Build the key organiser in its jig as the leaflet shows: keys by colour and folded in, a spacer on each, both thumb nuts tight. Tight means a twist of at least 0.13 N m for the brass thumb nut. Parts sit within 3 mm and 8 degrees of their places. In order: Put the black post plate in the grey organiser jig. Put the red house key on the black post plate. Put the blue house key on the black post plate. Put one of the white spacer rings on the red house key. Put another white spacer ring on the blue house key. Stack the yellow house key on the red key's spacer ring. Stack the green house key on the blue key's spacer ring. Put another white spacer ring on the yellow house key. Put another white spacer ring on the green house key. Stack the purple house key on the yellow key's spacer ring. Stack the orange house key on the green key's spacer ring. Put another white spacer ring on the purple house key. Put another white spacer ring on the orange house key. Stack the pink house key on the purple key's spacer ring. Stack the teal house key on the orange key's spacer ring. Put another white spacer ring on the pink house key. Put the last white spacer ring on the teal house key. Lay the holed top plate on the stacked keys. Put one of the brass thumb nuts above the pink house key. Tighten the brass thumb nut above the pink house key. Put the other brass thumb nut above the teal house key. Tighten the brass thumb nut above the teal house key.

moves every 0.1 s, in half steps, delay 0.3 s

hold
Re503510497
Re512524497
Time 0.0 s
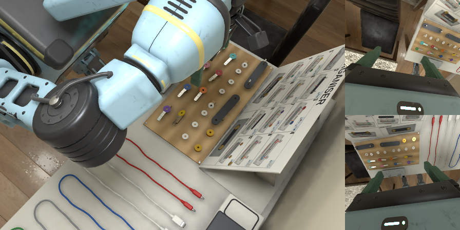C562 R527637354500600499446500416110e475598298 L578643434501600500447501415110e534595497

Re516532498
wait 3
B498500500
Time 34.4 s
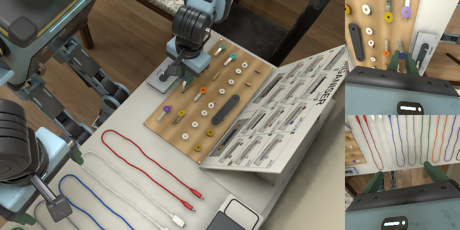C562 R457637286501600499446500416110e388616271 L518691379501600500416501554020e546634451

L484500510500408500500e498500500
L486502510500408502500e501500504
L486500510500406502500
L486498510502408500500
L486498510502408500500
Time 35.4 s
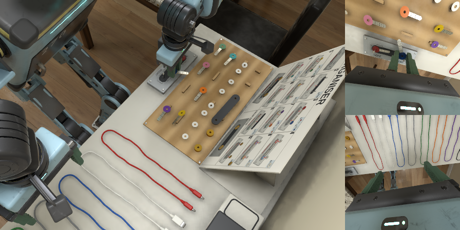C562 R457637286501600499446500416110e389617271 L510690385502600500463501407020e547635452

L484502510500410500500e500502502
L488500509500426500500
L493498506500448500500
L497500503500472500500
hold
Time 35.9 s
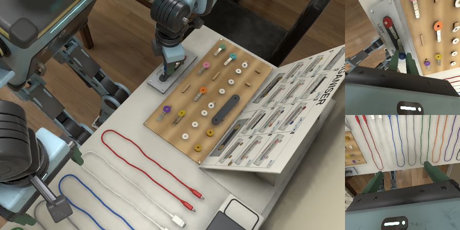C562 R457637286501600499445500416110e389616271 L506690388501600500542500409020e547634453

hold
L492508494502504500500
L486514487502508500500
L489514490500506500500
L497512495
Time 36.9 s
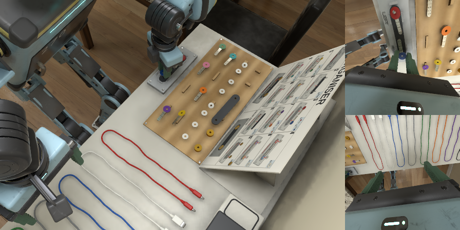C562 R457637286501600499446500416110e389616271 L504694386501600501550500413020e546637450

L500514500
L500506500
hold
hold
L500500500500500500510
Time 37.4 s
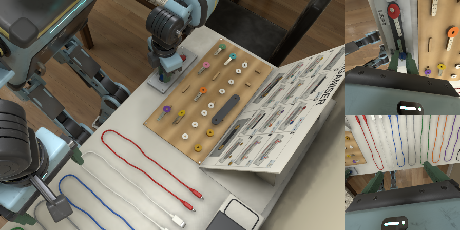C562 R457637286501600499446500416110e389616271 L504700386501600501550500413020e546640450

L500500500500500500509
hold
hold
hold
hold
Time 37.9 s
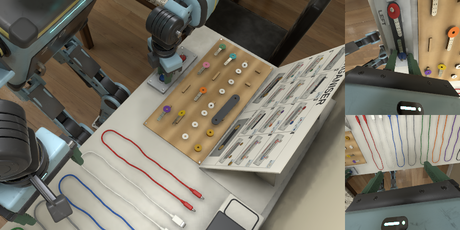C562 R457637286501600499446500416110e389616271 L504700386501600501550500413029e546640450

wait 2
L500494500
L500472500
L504452501500500500496e500466502
L519454503503496497500
L539468509507492494500
L566484514512488491500
L586494515515486488500
L593502518515484486500
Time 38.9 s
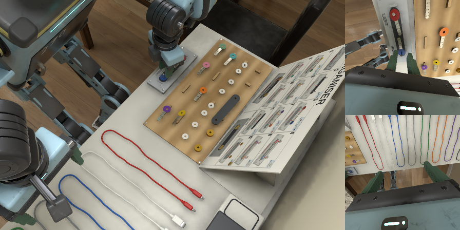C562 R457637286501600499446500416110e388616271 L507691387503600502551500414025e547634452

L591502518515484484500
L593500518515484484500e500484508
L593500518515484484500
L593500518514484482500
L591502518514486480500
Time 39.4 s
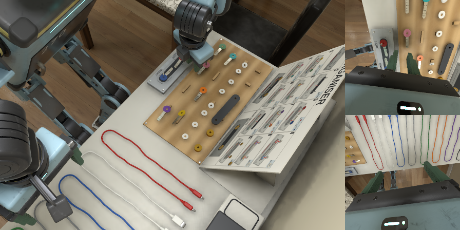C562 R457637286501600499446500416110e388616271 L528690391512598515562504422025e547632456

L591510518514486480500
L589518517512486483500
L574524514511488485500e499506490
L552526512507492488500e499504490
L526516506
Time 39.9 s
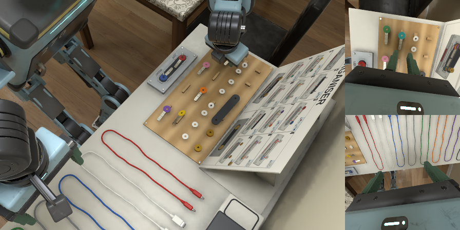C562 R457637286501600499446500416110e389617271 L556691397525591532575502434025e547630455

L506506500
L500500498500500498500
L500500498
L500502500498500500500
L505508505489498507500
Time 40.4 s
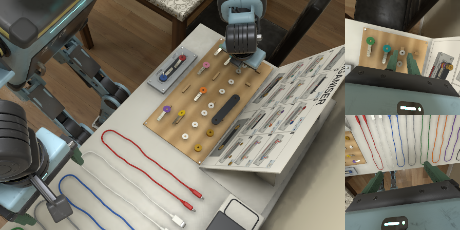C562 R457637286501600499446500416110e389616271 L566695399530588537578500437025e547631454

L508516508483496513500
L509520510486496510500
L506520507495500505500
L503516503
L502510501
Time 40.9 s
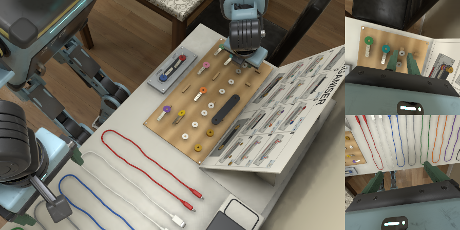C562 R457637286501600499446500416110e389616271 L567697400524592530579499439025e547633459

L500504502
hold
L500500500500500500486
hold
hold
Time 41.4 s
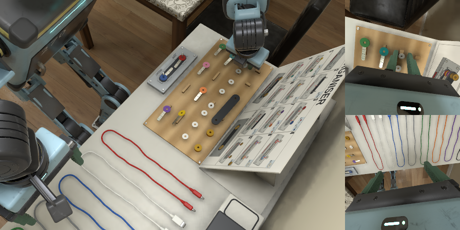C562 R457637286501600499446500416110e389616271 L567700401523593529579500439025e547634460

hold
hold
hold
L503500497500500498512
hold
hold
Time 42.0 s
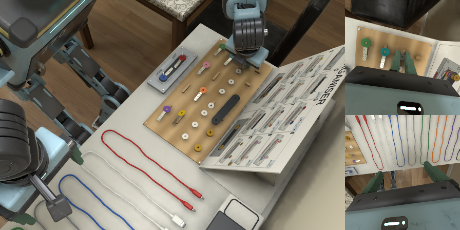C562 R457637286501600499446500416110e389616271 L567700401523593530579500439013e547634460

hold
hold
hold
L498488499
L495466495
L494462493
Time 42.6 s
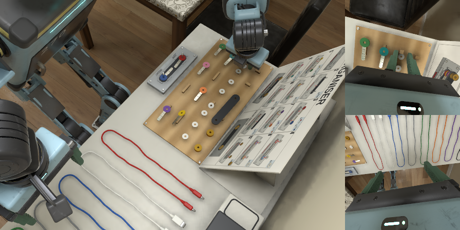C562 R457637286501600499446500416110e389616271 L567700401523593529579499439025e547634460

L494480491
hold
hold
L500500498
hold
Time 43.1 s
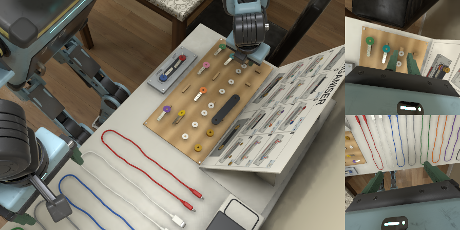C562 R457637286501600499446500416110e389616271 L566694399524593529579499439025e547632459

L500500500
L500500500494494501500
L500500500485484506500
L500500498474472511500e498502540
L500500498463460516500
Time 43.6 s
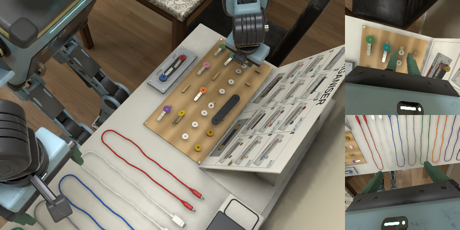C562 R457637286501600499446500416110e389616271 L566694399523593529580499439025e547632459

L500500498462458520500
L500504498471466518500
L501510498482478511500
L500520498
L498526500499498502500
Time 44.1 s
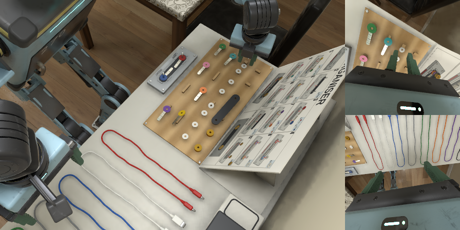C562 R457637286501600499446500416110e388616271 L566695398505600506594497467025e546635471

L500526500
L500520500
L500514500
hold
hold
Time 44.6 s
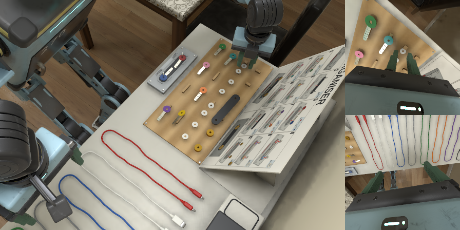C562 R457637286501600499446500416110e388616271 L566700398501600501596500474025e546639472

L500500498500500498486
hold
L500500500
hold
hold
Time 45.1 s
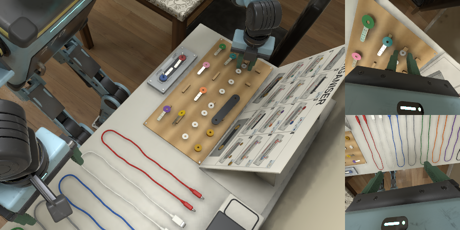C562 R457637286501600499446500416110e388616271 L566702398502600501596499473012e546639472

hold
L500500500500500500514
hold
hold
hold
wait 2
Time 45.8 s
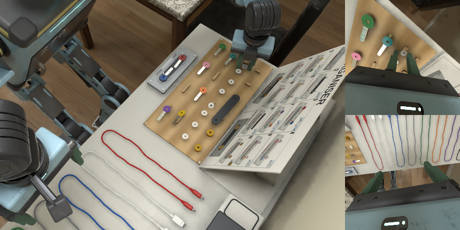C562 R457637286501600499446500416110e388616271 L566702398502600501596499474025e546639472

L500488500
L500466500e500480502
L500460500
L500476500
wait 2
L504512501
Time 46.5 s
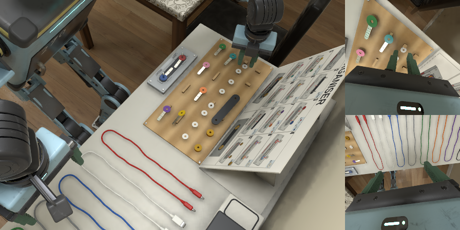C562 R457637286501600499446500416110e388616271 L566695398502600501596498474025e546636472

L505522503
L503528503
L502526501
L500520500
L500510500
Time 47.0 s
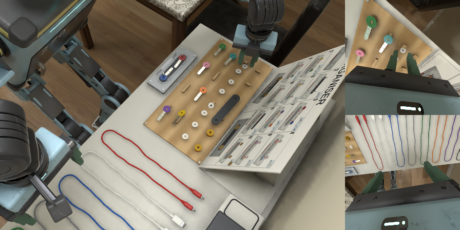C562 R457637286501600499446500416110e388616271 L566698398502600501596499474025e546638472

L500504500
hold
L500500500500500502486
hold
hold
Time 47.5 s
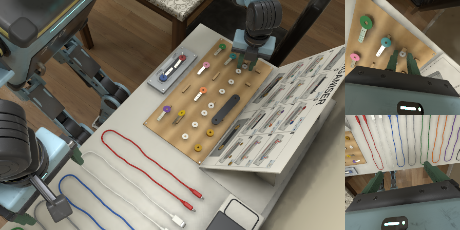C562 R457637286501600499446500416110e388616271 L566702398502600501596499473025e546639472

hold
hold
L500500500500500498493
hold
L500500500500500500500
hold
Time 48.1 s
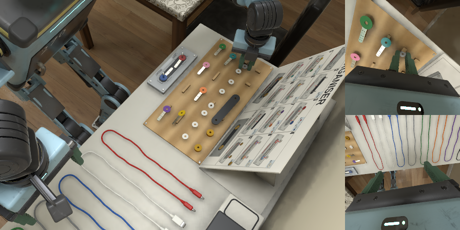C562 R457637286501600499446500416110e388616271 L566702398501600501596499473016e546639472

L500498500
L500488500
L496476501500502500500
L482462502500510500500
L462452505500520500500
L438458509500532500500e496476524
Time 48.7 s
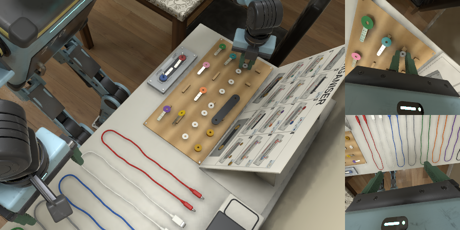C562 R457637286501600499446500416110e388616271 L566699399501600501596499473016e546638472

L422470511500542502500e495480522
L415484513500546502500e496490516
L412494512500546502500
L412502512500546502500
L414500511500546500500
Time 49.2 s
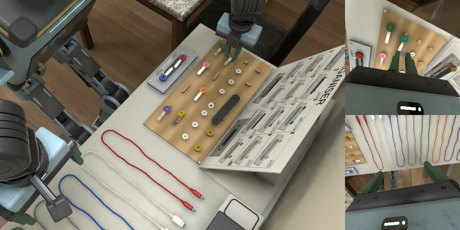C562 R457637286501600499446500416110e388616271 L549690401502600500583499444016e545633478

L415500513500546500500
L417500513500544502500
L432500509500536502500e502494491
L452500506500526502500
L474500504500514502500
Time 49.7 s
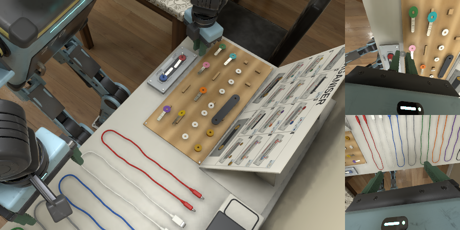C562 R457637286501600499446500416110e389616271 L525690404501600500552499414016e544634479

hold
L500500500
hold
L500502498
L493506496
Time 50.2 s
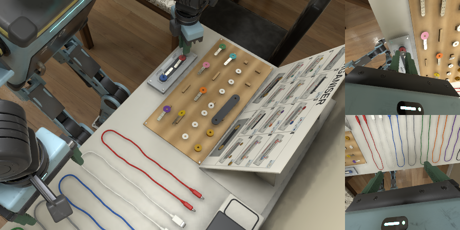C562 R457637286501600499446500416110e388616271 L519690405501600500541500409016e545633478

L488512495
L493514496
L498512499
L500512500
L500512500
L500508500
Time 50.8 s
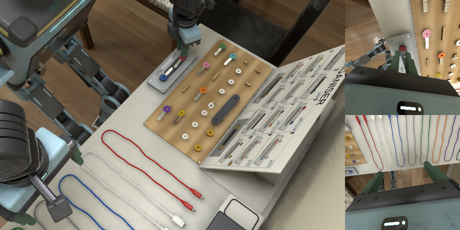C562 R457637286501600499446500416110e388616271 L517693404501600500541500409016e545635476

hold
hold
L500514500
L500528500
L500524500
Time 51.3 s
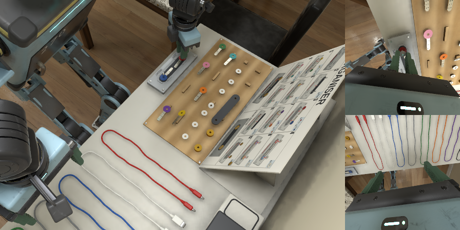C562 R457637286501600499446500416110e388616271 L517695404501600500541500409016e545636476

L500512500500500498510
L500504500500500498508
hold
hold
L500500500
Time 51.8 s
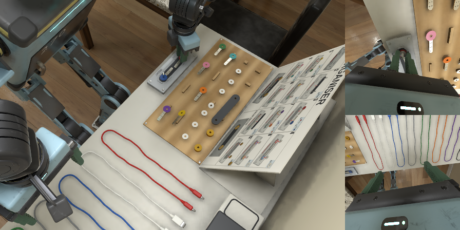C562 R457637286501600499446500416110e388616271 L517699404501600500541500409025e545638476

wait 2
L500458500
L501420496e501456498
L501438479500506500500e505464478
L499476457500514500500e509486454
L501494430500522502500e510498427
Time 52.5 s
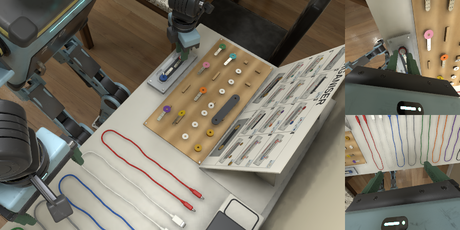C562 R457637286501600499446500416110e388616271 L517691404501600500541499409024e545634476

L502498411500528502500e508498409
L502502402500530500500e503500404
L502502401500530498500e496502404
L502500401500530500500e491502407
L502502402500530500500e485500409
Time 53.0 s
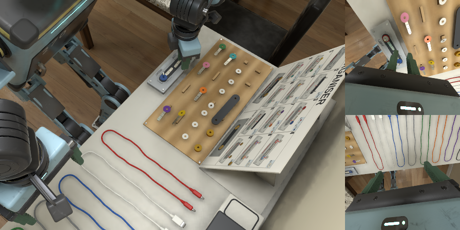C562 R457637286501600499445500416110e389616271 L517687385501600501521501402024e547632455

L502500402498530500500e480500412
L502502401498530499500e474500412
L502520401498530499500
L503536404498528500500
L503538423498522500500
